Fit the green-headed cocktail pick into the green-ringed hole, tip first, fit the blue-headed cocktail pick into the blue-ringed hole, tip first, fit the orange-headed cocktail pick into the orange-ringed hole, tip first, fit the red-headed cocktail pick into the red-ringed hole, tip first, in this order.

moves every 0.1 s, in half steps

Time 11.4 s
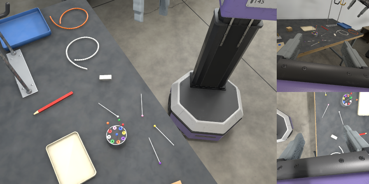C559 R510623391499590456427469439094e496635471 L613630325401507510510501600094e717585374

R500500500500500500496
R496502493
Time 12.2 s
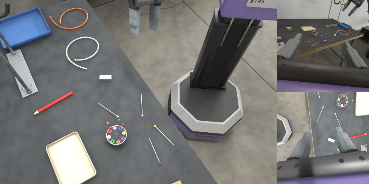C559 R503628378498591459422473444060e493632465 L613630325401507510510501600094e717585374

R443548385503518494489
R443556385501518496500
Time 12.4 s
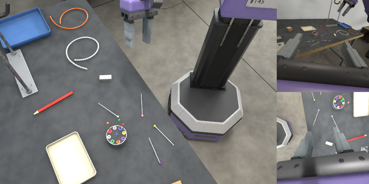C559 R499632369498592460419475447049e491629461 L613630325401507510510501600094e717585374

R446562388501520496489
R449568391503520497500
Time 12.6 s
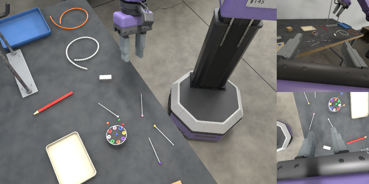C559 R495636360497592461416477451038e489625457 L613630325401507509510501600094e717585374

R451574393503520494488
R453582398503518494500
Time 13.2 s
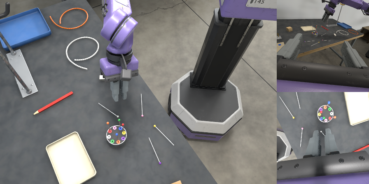C559 R486656339495594466409482463015e487612442 L613630324401507509510501600094e717585374

R489562466500510497500
R495542477
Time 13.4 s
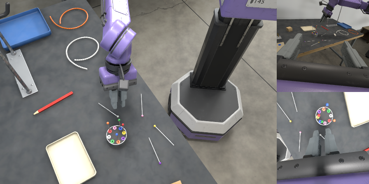C559 R485661336495594466408483465015e487609439 L613630324401507510510501600094e717585374

R499526490
hold
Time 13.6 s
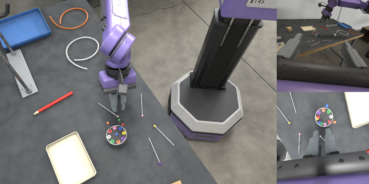C559 R485663335495594466408483466015e487608438 L613630324401507510510501600094e717585374

hold
R500500500
hold
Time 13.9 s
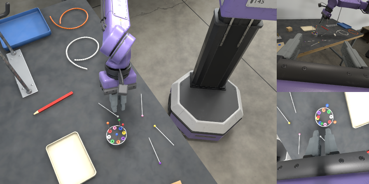C559 R485664335495594466408483466015e487608438 L613630325401507510510501600094e717585374

R500502497
R500512494
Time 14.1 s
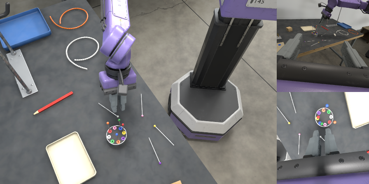C559 R485664335495594466408483466015e487608438 L613630325401507510510501600094e717585374

R502522490
R500534486
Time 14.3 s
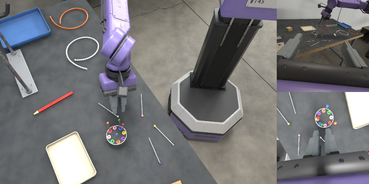C559 R485665334495594466408483466015e487608437 L613630325401507510510501600094e717585374

R500540483
R499542484
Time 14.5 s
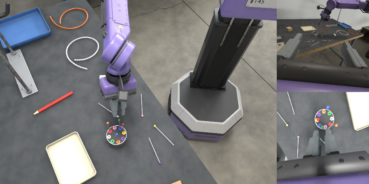C559 R485669333495594466408483466015e487607435 L613630325401507510510501600094e717585374

R499536484
R499528490
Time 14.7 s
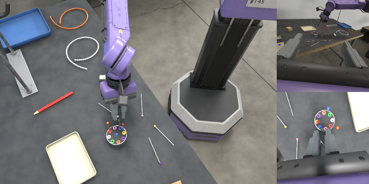C559 R484672332495594466408483466015e487606434 L613630324401507510510501600094e717585374

R499520493
hold
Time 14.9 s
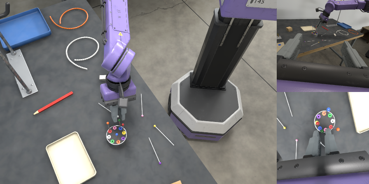C559 R484673331495594466408483466015e488606433 L613630325401507510510501600094e717585374

hold
hold
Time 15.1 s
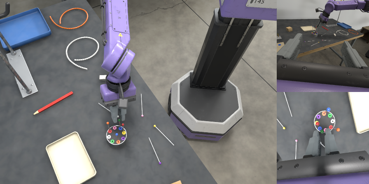C559 R484674331495594466408483466015e488606432 L613630325401507510510501600094e717585374

R500500500500500500485
hold
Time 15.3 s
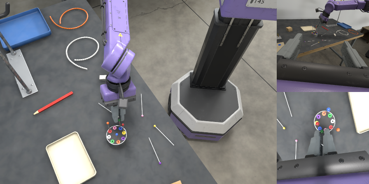C559 R484674331495594466408483466006e488606432 L613630325401507510510501600094e717585374

hold
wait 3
R500488500
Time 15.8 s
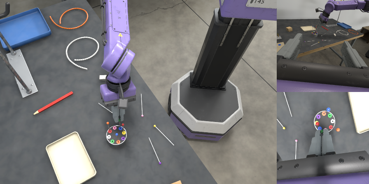C559 R484674331495594466408483466006e488606432 L613630325401507510510501600094e717585374

R500474500
R500456500
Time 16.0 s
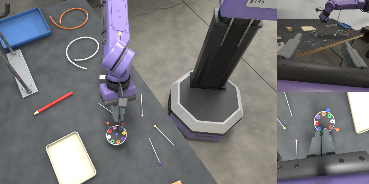C559 R484672331495594466408483466006e488606432 L613630324401507510510501600094e717585374

R501448499
R494452489
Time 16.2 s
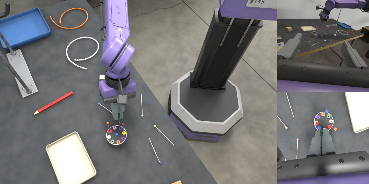C559 R484668331495594466408483466006e488606433 L613630325401507510510501600094e717585374

R487466476
R478480457
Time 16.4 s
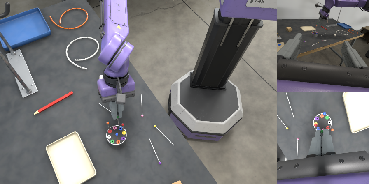C559 R483665329495594466408483466006e488604432 L613630325401507510510501600094e717585374

R471492445
R469500443
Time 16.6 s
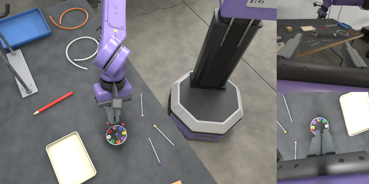C559 R481664325495594466408483466006e489602428 L613630325401507510510501600094e717585374

R474506453
R483508469
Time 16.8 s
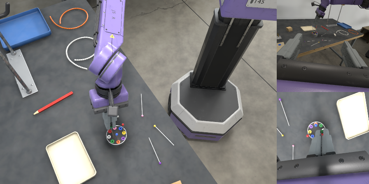C559 R479665321495594466408483466006e491600423 L613630324401507510510501600094e717585374

R490510484
R497508494
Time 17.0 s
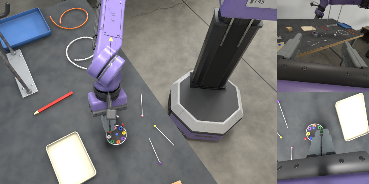C559 R478666320495594466408483466006e491600420 L613630324401507510510501600094e717585374

hold
hold
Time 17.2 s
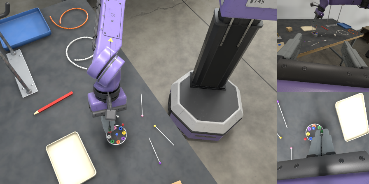C559 R478666319495594466408483466006e491600420 L613630325401507510510501600094e717585374

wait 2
R500504503
R499506501
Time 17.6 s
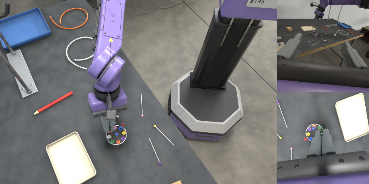C559 R478666319495594466408483466006e491600420 L613630325401507510510501600094e717585374

R499512501
R500514500
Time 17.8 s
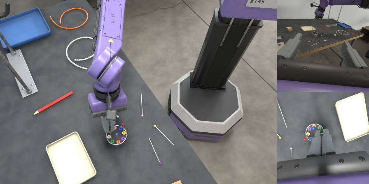C559 R478667320495594466408483466006e491600420 L613630325401507510510501600094e717585374

R501514501
R501514501
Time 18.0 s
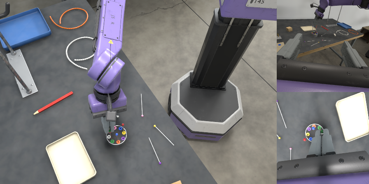C559 R478668320495594466408483466006e491600420 L613630325401507510510501600094e717585374

R501514501
R501514501
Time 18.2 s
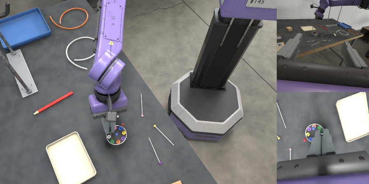C559 R478669320495594466408483466006e491601420 L613630325401507510510501600094e717585374

R501514501
R501516501
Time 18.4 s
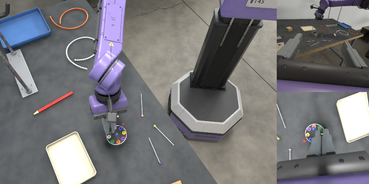C559 R478670320495594466408483466006e491601420 L613630325401507510510501600094e717585374

R501516501
R500516500
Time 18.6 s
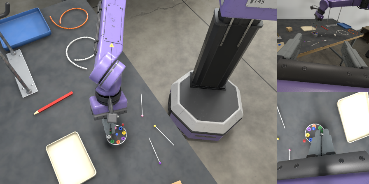C559 R478672320495594466408483466006e491601420 L613630325401507510510501600094e717585374

R500514500
R500514500
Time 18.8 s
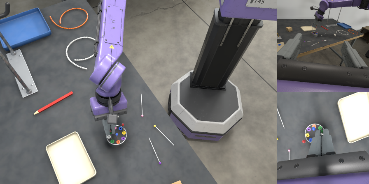C559 R478673320495594466408483466006e491602420 L613630325401507510510501600094e717585374

hold
hold
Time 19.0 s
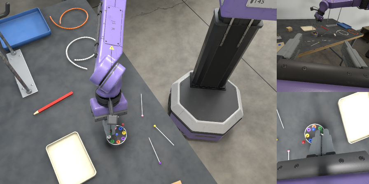C559 R478674320495594466408483466006e491602419 L613630325401507510510501600094e717585374

hold
hold
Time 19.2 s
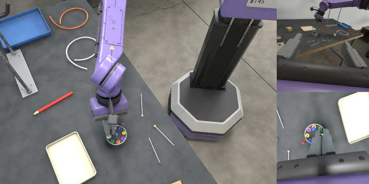C559 R478674320495594465408482466006e491602419 L613630325401507510510501600094e717585374

R500504500500500500510
R500504500500500500506
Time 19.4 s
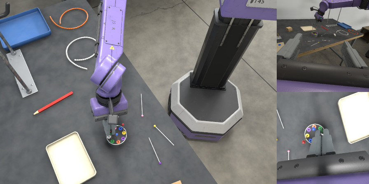C559 R478674320495594466408483466011e491602420 L613630325401507510510501600094e717585374

hold
hold
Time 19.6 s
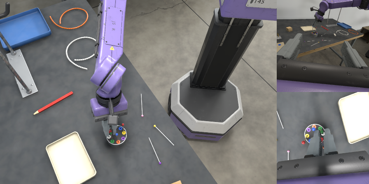C559 R478674320495594465408482466012e491602420 L613630324401507510510501600094e717585374

R500496503
R500486506
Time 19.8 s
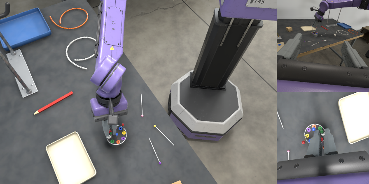C559 R478674320495594465408482466012e491602420 L613630325401507510510501600094e717585374

R501474510500502500500
R503460514501508499500
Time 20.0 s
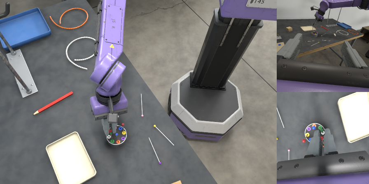C559 R478672321495594465408482466012e491602420 L613630324401507510510501600094e717585374

R503454517500518497500
R504462513499530496500
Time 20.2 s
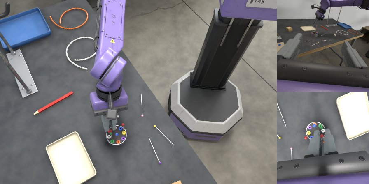C559 R479668322494594466406483471012e490601422 L613630325401507510510501600094e717585374

R506476506496542493500
R508488500496548493500
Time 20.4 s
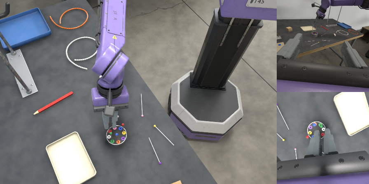C559 R479667323492594466403485482012e490601424 L613630325401507510510501600094e717585374

R513492496496552493500
R516492496496552493500
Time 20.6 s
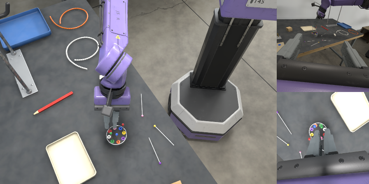C559 R480666322489593466401487496012e490600424 L613630325401507510510501600094e717585374

R517494497496554493500
R517496497496552493500
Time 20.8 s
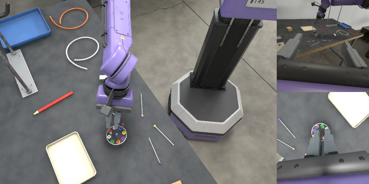C559 R481666322486593467401489510012e490600423 L613630325401507510510501600094e717585374

R516498496496552493500
R517500494496552493500
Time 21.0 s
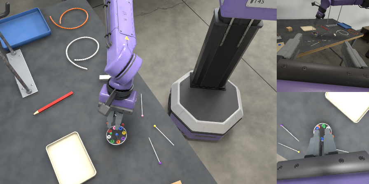C559 R482665322483593468403491524012e491599422 L613630325401507510510501600094e717585374

R518500496496552493500
R517502497494554491500
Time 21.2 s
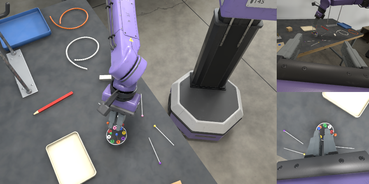C559 R484665321480593469408493538012e491598421 L613630324401507510510501600094e717585374

R517502497494554491500
R517506497494554491500
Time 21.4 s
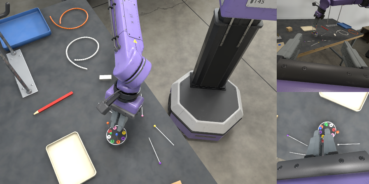C559 R485666321478593471414496551012e492598420 L613630325401507510510501600094e717585374

R517508497496552493500
R514508497497544494500
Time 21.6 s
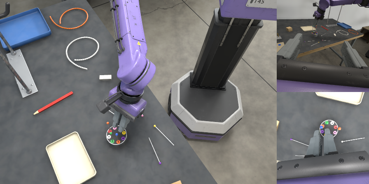C559 R486666321476593473422498563012e493597418 L613630325401507510510501600094e717585374

R511506497497534497500
R508504500497522497500
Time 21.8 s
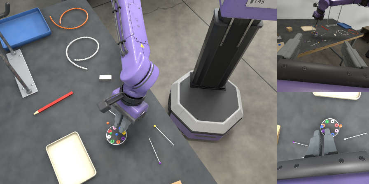C559 R487667321475593475428499570012e493597416 L613630324401507510510501600094e717585374

hold
R501500501
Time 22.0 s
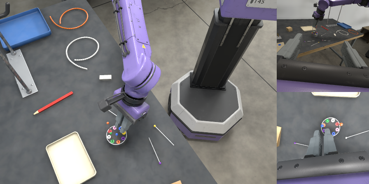C559 R488667321474593475431500572012e494597416 L613630324401507510510501600094e717585374

hold
hold
R496510496
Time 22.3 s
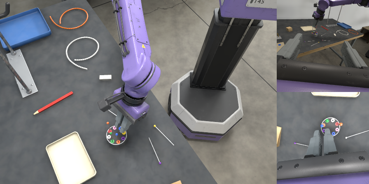C559 R488667321474593475431500572012e494597416 L613630325401507510510501600094e717585374

R492522491
R490532490
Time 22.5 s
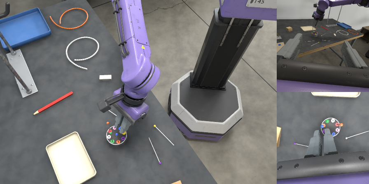C559 R487668320474593475431500572012e494597415 L613630325401507510510501600094e717585374

R490536490
R492530491
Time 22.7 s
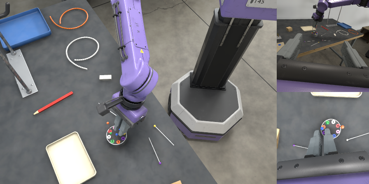C559 R486671319474593475431500572012e494598414 L613630325401507510510501600094e717585374

R494520494
R497510497500500500500
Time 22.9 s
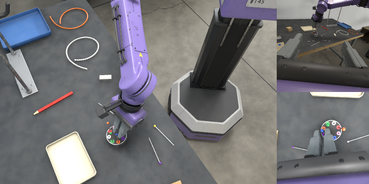C559 R486673319474593475431500572012e494598413 L613630324401507510510501600094e717585374

hold
R500502500
